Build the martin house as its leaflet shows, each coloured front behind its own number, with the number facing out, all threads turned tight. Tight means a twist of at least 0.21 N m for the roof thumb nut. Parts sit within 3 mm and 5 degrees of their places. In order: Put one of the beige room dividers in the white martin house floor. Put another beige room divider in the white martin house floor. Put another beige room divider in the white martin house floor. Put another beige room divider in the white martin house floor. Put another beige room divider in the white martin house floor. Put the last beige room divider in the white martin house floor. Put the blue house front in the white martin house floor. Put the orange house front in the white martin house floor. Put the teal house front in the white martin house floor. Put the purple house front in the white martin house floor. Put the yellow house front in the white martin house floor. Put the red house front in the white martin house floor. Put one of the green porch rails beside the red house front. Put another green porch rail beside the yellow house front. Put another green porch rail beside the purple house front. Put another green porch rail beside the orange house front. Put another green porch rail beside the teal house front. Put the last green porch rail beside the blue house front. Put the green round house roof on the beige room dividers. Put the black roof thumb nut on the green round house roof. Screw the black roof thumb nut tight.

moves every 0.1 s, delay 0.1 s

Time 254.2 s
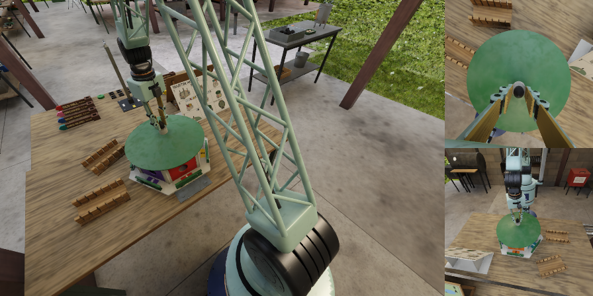C548 R421639417500600500546500589037e472471351

R500500500500461500500
R500500500500461500500
R500500500500461500500
R500500500500461500500
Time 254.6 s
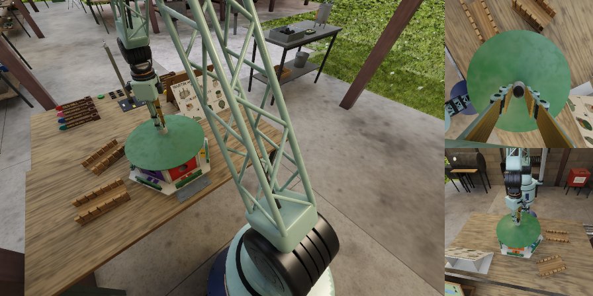C548 R421639417500600500487500599037e472471351

R500500500500461500500
R500500500500461500500
R500500500500461500500
R500500500500461500500
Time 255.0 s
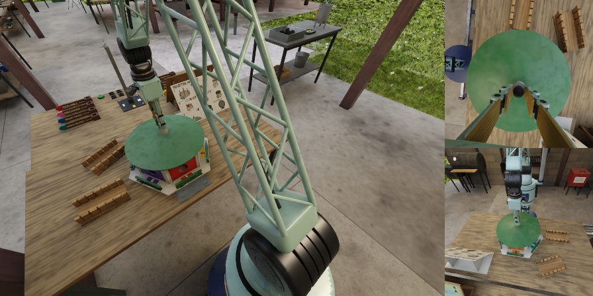C548 R421639417500600500433500574037e472471351

R500500500500460500500
R500500500500461500500
R500500500500461500500
R501500500500461500500
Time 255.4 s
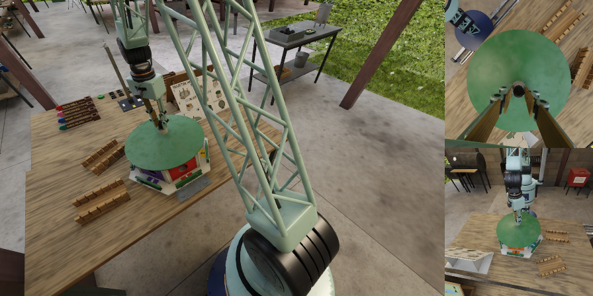C548 R421639417500600500402500522037e472471351

R501500500500461500500
R500500500500462500500
R500500500500474500500
R500500500
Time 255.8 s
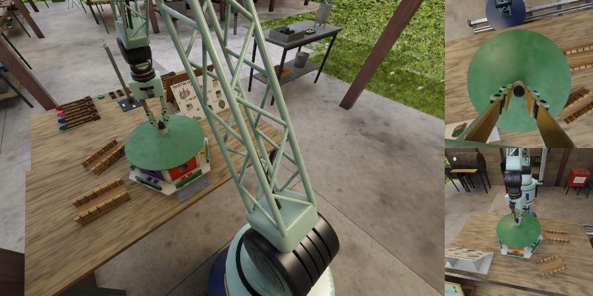C548 R421639417500600500406500465037e472471351

R500500500500499500500
R500500500500500500463
hold
hold
hold
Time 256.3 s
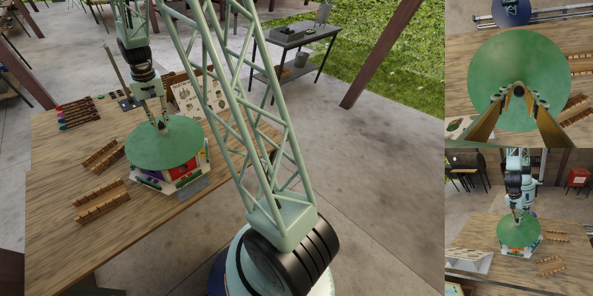C548 R421639417500600500408500461031e472471351

hold
R500500500
R500500500500502500500
R500500500500514500500
